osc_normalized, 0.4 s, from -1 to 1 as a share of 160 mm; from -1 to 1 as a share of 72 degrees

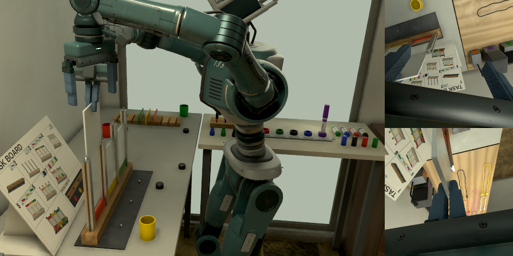R 513 178 396, 10 34 -93, -96 27 0, 4. L 496 355 489, 0 0 -100, 70 71 0, 110. Base. Camera 449 1257 763, -19 -91 -37, -98 19 3

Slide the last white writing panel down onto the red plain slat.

[-0.003, 0.005, -0.168, 0.000, 0.000, 0.000, 1.00, 0.000, 0.000, 0.000, 0.000, 0.000, 0.000, -1.00, 0.000, 0.000, 0.000]
